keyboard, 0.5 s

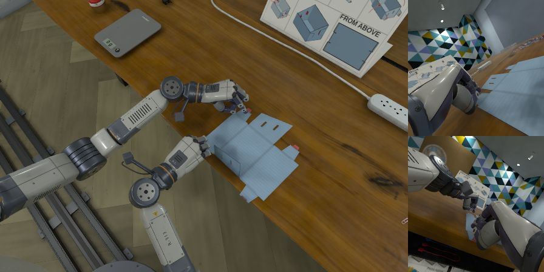R -77 730 379, 41 72 56, 58 -68 44, 0, tips 21 44 80, 17 48 125, 6 43 74, -10 40 66, -22 39 60. L 55 731 485, 68 72 -15, -73 68 -5, 0, tips 21 -44 80, 17 -48 124, 6 -44 74, -10 -40 66, -23 -39 60. Camera 758, -8 87 48, 100 9 0

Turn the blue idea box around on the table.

R> d12 f24 w3 L> d4 f24 w14
